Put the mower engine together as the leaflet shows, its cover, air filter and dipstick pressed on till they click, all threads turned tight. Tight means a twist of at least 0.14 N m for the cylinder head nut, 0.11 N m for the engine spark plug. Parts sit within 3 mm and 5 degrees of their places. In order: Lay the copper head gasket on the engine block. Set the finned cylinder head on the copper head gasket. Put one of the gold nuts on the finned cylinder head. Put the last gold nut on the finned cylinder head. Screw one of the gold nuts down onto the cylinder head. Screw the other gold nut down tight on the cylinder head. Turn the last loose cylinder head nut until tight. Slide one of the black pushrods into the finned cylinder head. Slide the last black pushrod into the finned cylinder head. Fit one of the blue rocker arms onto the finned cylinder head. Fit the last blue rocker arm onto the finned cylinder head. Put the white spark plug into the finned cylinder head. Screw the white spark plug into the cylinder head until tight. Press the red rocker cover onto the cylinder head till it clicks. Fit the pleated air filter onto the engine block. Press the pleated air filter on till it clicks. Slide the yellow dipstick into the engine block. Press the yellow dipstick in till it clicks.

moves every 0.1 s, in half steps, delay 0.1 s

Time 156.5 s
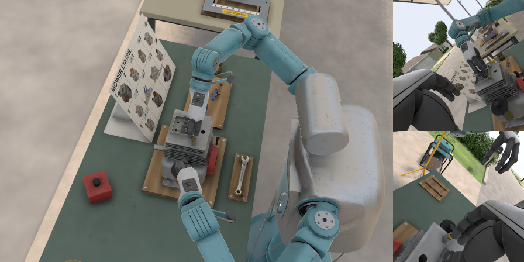C554 R523782456500600500480500402022t515528624i521566625m504566625e568750536 L514761391492594533521534408082t515502625i521404626m504404625e558766310

R499504487502436500500e462512454
R499502487500436500500
R496502489500436500500
R496502489500436500500
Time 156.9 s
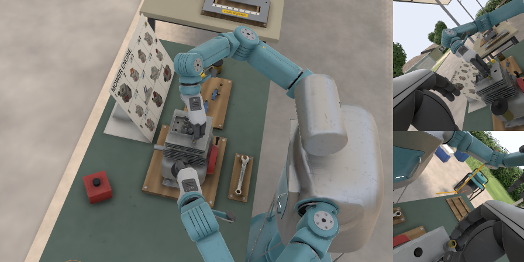C554 R522782454500600500528500404022t515528624i521566625m504566625e560754527 L513761391492594533521534408082t515502625i521404626m504404625e558767310

R499504487502438500500e469500433
R498504489502442500500e478490437
R498504491500446502500e481492442
R498506491500454502500
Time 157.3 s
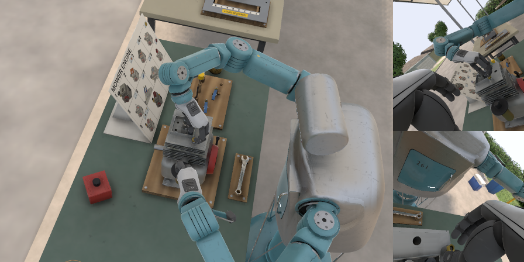C554 R522783451500600500567500426022t515528624i521566625m504566625e553754513 L514760391492594533521534408082t515502625i521404626m504404625e558766310

R497508493502464500500
R499510496502474500500
R499512496500482500500
hold
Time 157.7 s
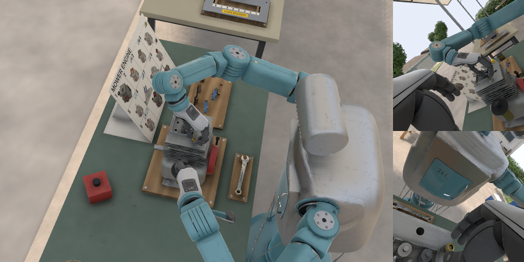C554 R522785450500600500584500445022t515528624i521566625m504566625e550755504 L514761391492594533521534408082t515502625i521404626m504404625e558766310

R500502500500498500500
hold
hold
R500508500t500502500i500499500m500498500
R500516500t500504500i500496500m500496500
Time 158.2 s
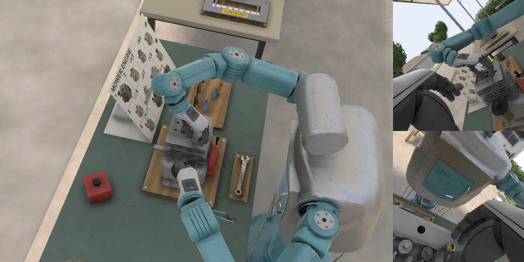C554 R522785450500600500585500448022t515528624i521566625m504566625e550756503 L514761391492594533521534408082t515502625i521404626m504404625e558766310

R500514500500504500500m500496500
R500504502500506500500t500504500i500496500m500496500
R500500500500510500500t500503500i500496500m500496500
R500500500500518500500t500503500i500496500m500496500
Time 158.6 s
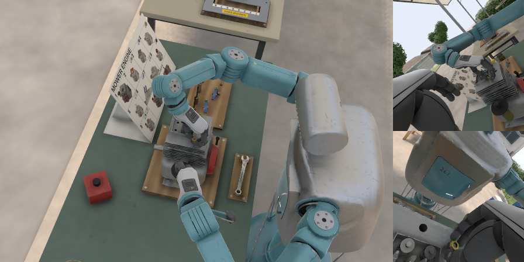C554 R522788450500600500584500446014t515532624i521562625m504561625e550757504 L513761391492594533521534408082t515502625i521404626m504404625e558766310

R500500500500536500500t500503500i500496500m500496500e513494540
R500500500500558500500t500503500i500501500m500496500
R500500500500584500500t500504500m500495500
R500500500500604500500t500499500m500498500e545488595
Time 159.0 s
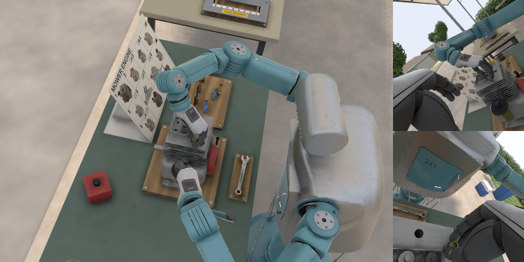C554 R522788450500600501566501425008t515535624i521559626m504557625e552756512 L514761391492594533521534409082t515502625i521404626m504404625e558766310

R502500500500614502500t500503499i500495499m500501500
R502500499500616502500t501508498i500493499m500499499e558460575
R502500499498608500500t502511496i500492498m501497498
R500500498496600501500i500494498e550430524
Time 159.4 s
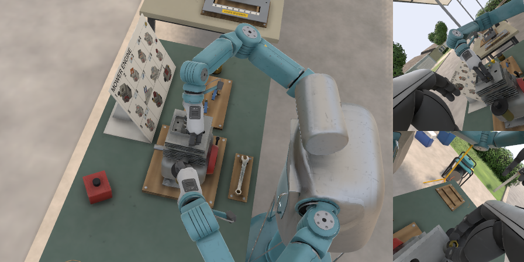C554 R522788450499600502491502400007t515535624i521558625m504557625e563751530 L514761391492594533521534409082t515502625i521404626m504404625e558767310

R500500498498596501500t501510497i499494498m500496498
R500498498498594500500e536414478
R499500496498594500500t501510497
R499498498500598500500t502510497
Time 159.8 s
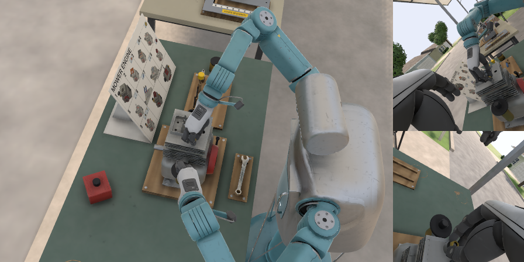C554 R522788450500600501427500432005t515537624i521557625m504556625e572735531 L514760391492594533521534408082t515502625i521404626m504404625e558766310

R497498497500604500500
R497500497498610501500e499440399
R496500499498614501500e490458393
R496498499500618500500e459502404
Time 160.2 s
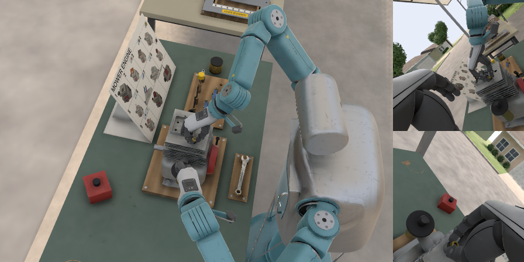C554 R522788449500600500400500501004t515537624i521557625m503555625e574720515 L514761391492594533521534408082t515502625i521404626m504404625e558766310

R496498499500618500500e449524410
R496500501500616500500
R498500500500616500500e469526413
R498500500500618500500e452560435
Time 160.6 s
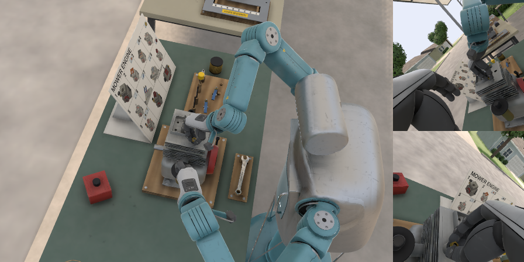C554 R521788449500600500436500577005t515536624i521556625m503555625e566722495 L514761391492594533521534408082t515502625i521404626m504404625e558766310

R498500501500614500500
R500500502499596498500e478536454
R500500502499574498500e498510458
R500500502499544498500
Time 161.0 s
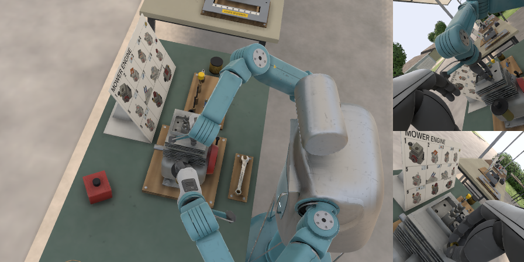C554 R521788449499600501511500599004t515537624i521556625m503556625e559731482 L513761391492594533521534408082t515502625i521404626m504404625e558766310

hold
R500500500
R500500500500500500500
hold
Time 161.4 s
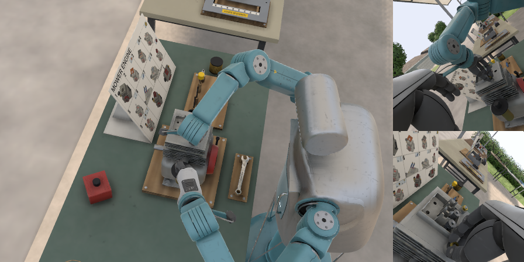C554 R521788449500600500530500595004t515537624i521556625m503556625e559732479 L514761391492594533521534408082t515502625i521404626m504404625e558766310

Rt502508498i500497499m501497499
R500498500498496500500t501503499i500499499m500499499
R500496500498490500500t500499500i500501500m500501500
R500496500500470500500m500501500e498498516
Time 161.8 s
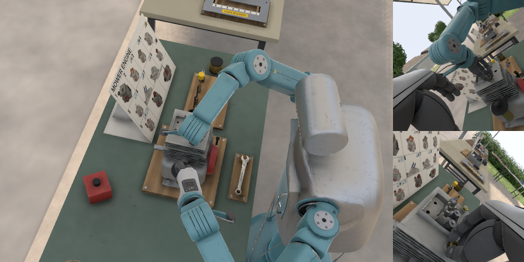C554 R521788449500600500528500596006t515536624i521557625m503556625e559732479 L514761391492594533521534408082t515502625i521404626m504404625e558766310

R500496500500446500500t500498500i500501500m500502500e492504533
R500496498500418500500t500498500i500502500m500502500e493504554
R500496498500396500500e519468558
R502496499500386500500e539448563
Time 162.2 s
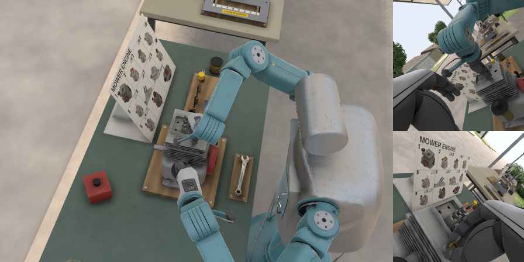C554 R521787449500600500480500598010t515533624i521559625m503559625e558732486 L513761391492594533521534408082t515502625i521404626m504404625e558766310

R504496499500384498500m500501500
R502500500500384498500
R501500502500384500500i500501500m501501500
R504500501500384500500
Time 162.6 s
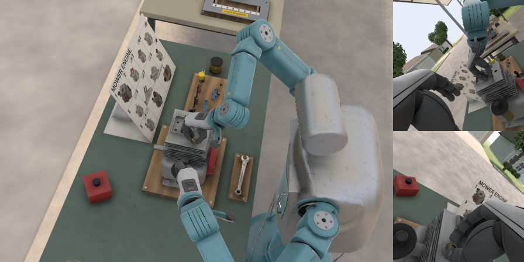C554 R521786449500600500412500548012t515533624i521560625m503560625e564726503 L513761391492594533521534409082t515502625i521404626m504404625e558767310

R504500501500384498500
R501502502500388498500e517556594
R501502502500392498500
R501500502500396500500
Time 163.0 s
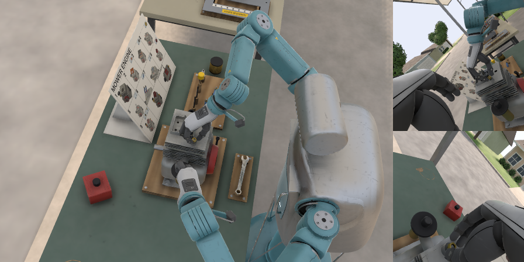C554 R522786449500600501406500465012t515533624i521561625m504561625e567736526 L513761391492594533521534409082t515502625i521404626m504404625e558766310

R498500501498398500500
R498502501500396498500e469592509
R500502502500392498500
R499504504500388500500
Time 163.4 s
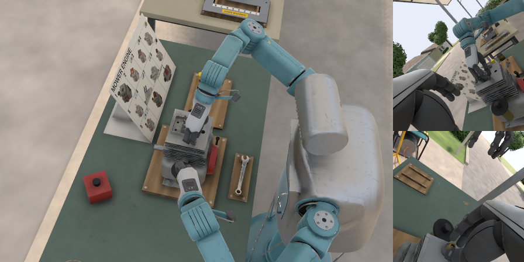C554 R522786450500600501458501409012t515533624i521561625m504561625e565752534 L514761391492594533521534408082t515502625i521404626m504404625e558766310

R498504501500384500500
R498506500502382500500
R498506500502382500500e457504405
R500506500502390500500
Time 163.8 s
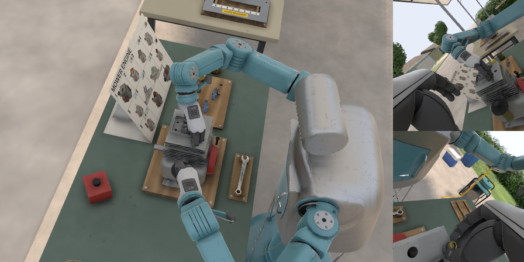C554 R522787450500600500541500409012t515533624i521561625m504561625e555763521 L513761391492594533521534408082t515502625i521404626m504404625e558766310

R500504500502410500500e479474417
R500504500502438500500e493466445
R498500501501470502500
hold
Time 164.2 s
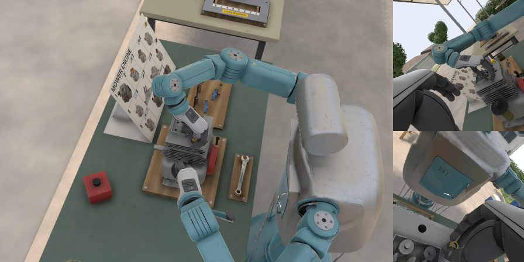C554 R522788450500600499584499446012t515533624i521561625m504561625e550759504 L513761391492594533521534408082t515502625i521404626m504404625e558766310

hold
R500500500
R500500500502502500500t500504500i500496500m500495500
R500500500500508500500t500505500
R500500500500520500500t500505500i500495500m500495500
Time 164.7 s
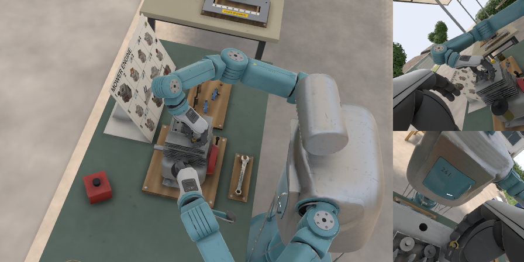C554 R522788450500600500585500447011t515534624i521560625m504560625e550758503 L514761391492594533521534408082t515502625i521404626m504404625e558766310

R500500500500540500500t500502499i500499499m500499499
R500502500500566500500t501506497i499497498m500498498
R502502500500592500500t501510497i499495498m500497498e536494593
R502500500500610500500t501510497i499494498
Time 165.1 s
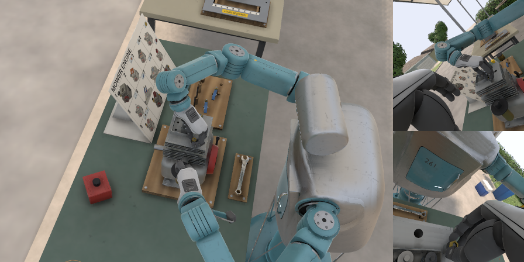C554 R522788450500600501565501424007t515536624i521558625m504557625e552759512 L514761391492594533521534409082t515502625i521404626m504404625e558766310

R500498498500616500500
R500500498498614501500m501495497e555458571
R500498498498606501500m501496498
R499498498498600501500e546428521
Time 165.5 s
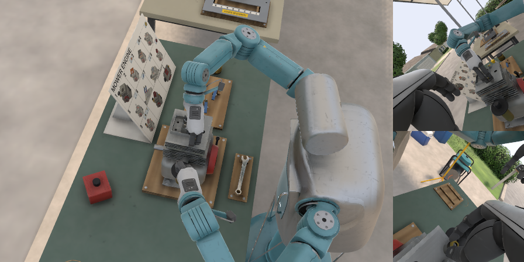C554 R522788450500600501488501401006t515536624i521557625m504558626e563753531 L514761391492594533521534408082t515502625i521404626m504404625e558767310

R499500498498596500500
R499498498498594500500
R499500498498596500500
R499500498500602500500e508428442
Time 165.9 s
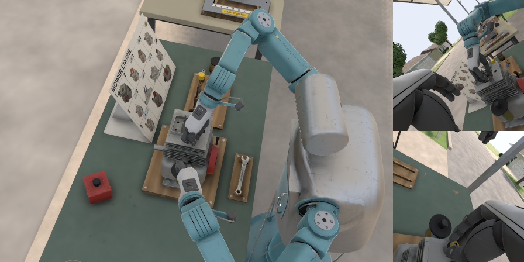C554 R522788449500600501425500434006t514536624i521557625m505558625e571738532 L514760391492594533521534408082t515502625i521404626m504404625e558766310

R499498498500606500500
R496498499500612500500e493438400
R496500499500616502500
R496500499500618502500
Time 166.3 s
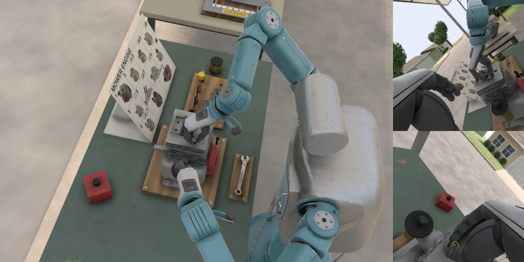C554 R522788449501600501400501506006t514536624i521557625m505558625e571724515 L514761391492594533521534408082t515502625i521404626m504404625e558766310

R498500500500618502500t502510497i500497499
R498498501500618500500
R498498500498616500500e458542424
R498500500500616502500e440578449
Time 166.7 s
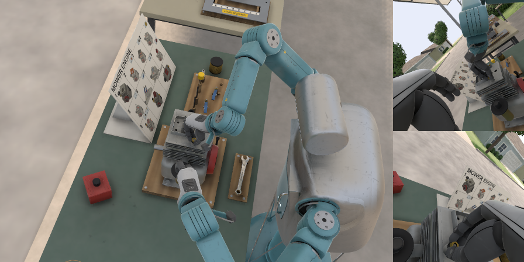C554 R521788449500600500441500581007t514536624i521557625m505558626e566721492 L514761391492594533521534408082t515502625i521404626m504404625e558766310

R497502503500610500500i500496499m500494498
R500502502500590500500e488524454
R500500502500564500500e506496456
R500500502500532500500
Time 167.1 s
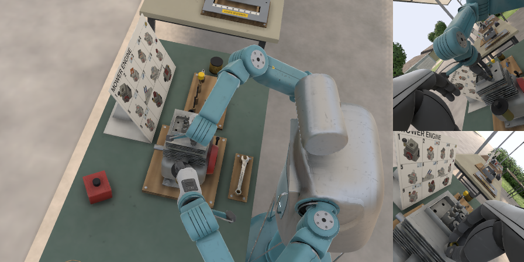C554 R521788449500600501516499599005t515537624i522557625m504557625e558732481 L513761391492594533521534408082t515502625i521404626m504404625e558766310

R498500500500510500500
Rt501507498i499497499m500497499
Rt501506498i499498499
hold
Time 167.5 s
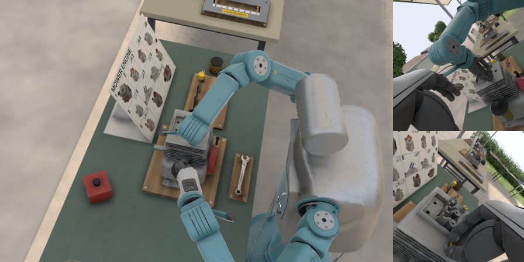C554 R521788449500600501531499595005t515537624i522557625m504557625e559732478 L514761391492594533521534408082t515502625i521404626m504404625e558766310

R500500502498496500500t501503499i500499499m500499499
R500500502498494500500t500501500i501500500m501500500
R500498500500478500500t500499500i500501500m500501500e499498512
R500496500500454500500t500499500i500502500m500502500e495502530
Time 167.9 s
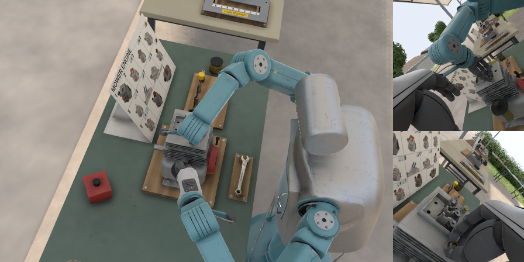C554 R521788449500600500528500596007t515536624i522558625m504557625e559732479 L514761391492594533521534408082t515502625i521404626m504404625e558766310

R500496500500426500500t500498500i500502500m500502500e492506552
R500496498500402500500e509482558
R500494498500388500500e535450562
R502496499500384500500
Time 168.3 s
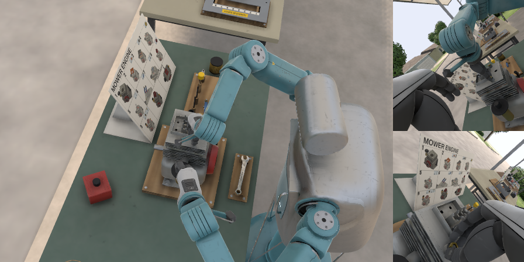C554 R521787449500600500477500597011t515533624i522560625m504560626e559730488 L513761391492594533521534408082t515502625i521404626m504404625e558766310

R504498501500384500500m500501500
R502502500500384500500
R502502500500384498500
R504500501500384498500e519544611
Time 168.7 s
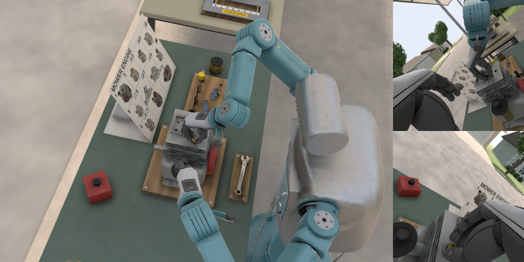C554 R521787449499600500410499544012t515533624i522560625m504561626e564727508 L513761391492594533521534409082t515502625i521404626m504404625e558766310

R503500503500386498500
R501500502500390500500
R500500502498394500500
R500502502499398498500
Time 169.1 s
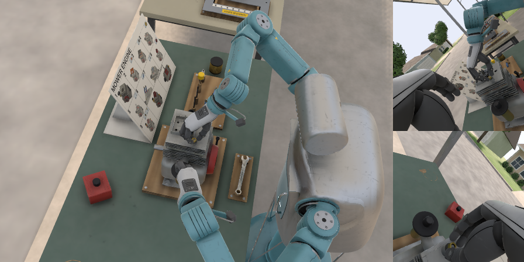C554 R522786449499600501408500461012t515533624i522560625m504561626e568739528 L514761391492594533521534409082t515502625i521404626m504404625e558766310

R500502502500398498500e478578515
R498500501500394500500i499501501e461590491
R497502503500388500500
R499504504502386500500
